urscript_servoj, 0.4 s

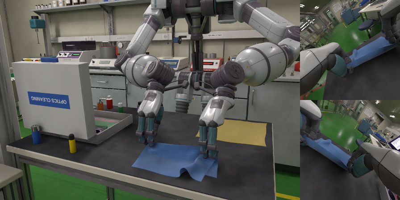R joints 57 10 -58 74 8 -67 55, 826 66 45, 11 0 -99, 99 -1 11, 0, tips 21 53 151, 30 70 154, 6 68 152. L joints 62 42 -68 81 32 -47 50, 833 261 42, 11 0 -99, -99 1 -11, 0, tips 23 -52 151, 29 -70 154, 6 -69 153. Torso joints 551. Base. Camera 1510 387 377, -88 -41 -25, -42 91 -3
servoj([0.9944, 0.1829, -1.0100, 1.2838, 0.1436, -1.1635, 0.9615]) # right
rq_move(255) # right
set_thumb([0.021, 0.053, 0.151]) # right
set_index([0.030, 0.070, 0.154]) # right
set_middle([0.006, 0.068, 0.152]) # right
servoj([1.0903, 0.7372, -1.1902, 1.4087, 0.5512, -0.8195, 0.8673]) # left
rq_move(255) # left
set_thumb([0.023, -0.052, 0.151]) # left
set_index([0.029, -0.070, 0.154]) # left
set_middle([0.006, -0.069, 0.153]) # left
set_torso([0.551])
set_base([0.000, 0.000, 0.0000])

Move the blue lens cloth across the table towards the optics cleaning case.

servoj([0.9542, 0.2143, -1.0088, 1.3947, 0.1551, -1.2449, 0.9719]) # right
set_thumb([0.024, 0.071, 0.143]) # right
set_index([0.030, 0.056, 0.149]) # right
set_middle([0.006, 0.066, 0.152]) # right
servoj([1.0591, 0.7884, -1.1818, 1.5101, 0.5553, -0.8713, 0.8934]) # left
set_thumb([0.025, -0.069, 0.144]) # left
set_index([0.029, -0.055, 0.148]) # left
set_middle([0.006, -0.064, 0.151]) # left
set_base([0.000, 0.000, -0.0001])
